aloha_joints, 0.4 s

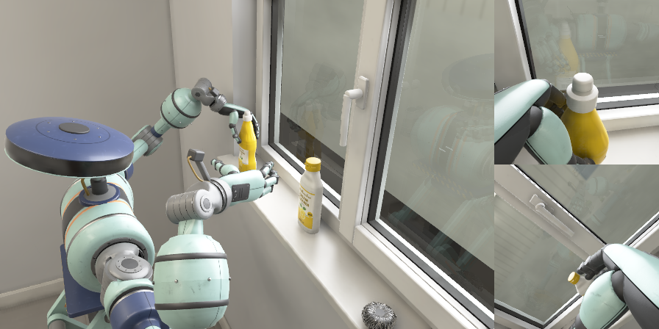R joints 76 86 -6 131 -70 67 -63, 326 -240 1397, 31 94 -16, 93 -33 -13, 96, tips 15 -12 123, 21 106 124, 4 106 125, -13 107 122. L joints 80 56 -37 106 82 -88 63, 552 250 1209, 7 -55 -83, -99 -14 0, 50, tips 16 -13 124, 21 -76 126, 3 -78 125, -13 -77 121. Torso joints 369. Camera 2 -1002 1849, 35 81 -48, 92 -40 0
[1.388, 0.983, -0.639, 1.845, 1.424, -1.528, 1.092, 0.52, 0.016, -0.013, 0.124, 0.021, -0.076, 0.126, 0.003, -0.078, 0.125, -0.013, -0.077, 0.121, 1.333, 1.509, -0.102, 2.278, -1.217, 1.173, -1.092, 1.00, 0.015, -0.012, 0.123, 0.021, 0.106, 0.124, 0.004, 0.106, 0.125, -0.013, 0.107, 0.122, 0.369]

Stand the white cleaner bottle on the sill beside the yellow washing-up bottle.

[1.388, 0.983, -0.639, 1.844, 1.424, -1.528, 1.092, 0.59, 0.016, -0.011, 0.124, 0.021, -0.083, 0.126, 0.003, -0.082, 0.125, -0.013, -0.083, 0.121, 1.333, 1.509, -0.101, 2.278, -1.217, 1.172, -1.092, 1.00, 0.015, -0.012, 0.123, 0.021, 0.106, 0.124, 0.004, 0.106, 0.125, -0.013, 0.107, 0.122, 0.369]
